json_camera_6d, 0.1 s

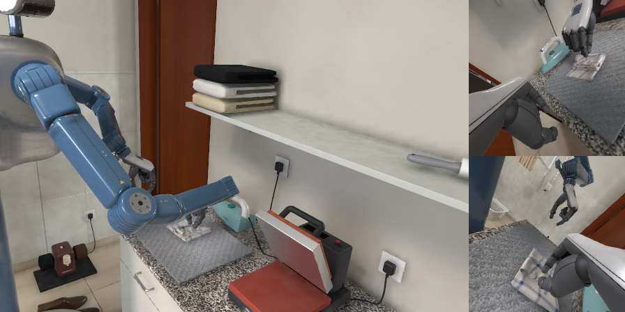R -182 294 1519, -20 88 43, -71 -44 55, 0, tips 22 50 177, 24 82 178, 7 62 105, -14 57 94, -31 56 85. L -446 166 1672, -8 94 33, -94 3 -33, 24, tips 21 -35 177, 21 -98 178, 9 -62 105, -14 -57 93, -30 -56 84. Camera 862, 7 -94 -33
{"right": {"position": [-0.182, 0.294, 1.519], "rotation": [-0.673, 0.195, -0.713, -0.711, -0.435, 0.552], "gripper": 0.000, "thumb": [0.022, 0.050, 0.177], "index": [0.024, 0.082, 0.178], "middle": [0.007, 0.062, 0.105], "ring": [-0.014, 0.057, 0.094], "little": [-0.031, 0.056, 0.085]}, "left": {"position": [-0.446, 0.166, 1.672], "rotation": [0.325, 0.337, -0.884, -0.942, 0.035, -0.333], "gripper": 0.024, "thumb": [0.021, -0.035, 0.177], "index": [0.021, -0.098, 0.178], "middle": [0.009, -0.062, 0.105], "ring": [-0.014, -0.057, 0.093], "little": [-0.030, -0.056, 0.084]}}

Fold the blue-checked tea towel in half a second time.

{"right": {"position": [-0.176, 0.306, 1.517], "rotation": [-0.673, 0.197, -0.713, -0.706, -0.458, 0.540], "gripper": 0.000, "thumb": [0.022, 0.051, 0.176], "index": [0.024, 0.080, 0.177], "middle": [0.007, 0.062, 0.105], "ring": [-0.014, 0.057, 0.094], "little": [-0.030, 0.055, 0.085]}, "left": {"position": [-0.446, 0.166, 1.672], "rotation": [0.325, 0.337, -0.884, -0.942, 0.035, -0.333], "gripper": 0.023, "thumb": [0.021, -0.035, 0.177], "index": [0.021, -0.098, 0.178], "middle": [0.009, -0.062, 0.105], "ring": [-0.014, -0.057, 0.094], "little": [-0.030, -0.056, 0.084]}}
